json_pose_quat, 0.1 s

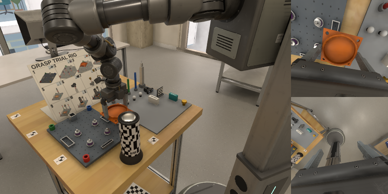R 330 -201 489, 0 0 -100, 0 -100 0, 110. L 300 489 86, 0 0 -100, 49 -87 0, 105. Base. Camera -428 604 601, 80 -28 -53, -34 -94 -1
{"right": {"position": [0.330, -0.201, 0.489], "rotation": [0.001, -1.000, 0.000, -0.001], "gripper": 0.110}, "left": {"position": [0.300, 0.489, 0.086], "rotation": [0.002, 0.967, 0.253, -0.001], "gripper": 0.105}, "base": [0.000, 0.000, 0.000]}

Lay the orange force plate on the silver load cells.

{"right": {"rotation": [0.001, -1.000, 0.000, -0.002]}, "left": {"position": [0.280, 0.538, 0.094], "rotation": [0.000, 0.967, 0.254, -0.001], "gripper": 0.096}}
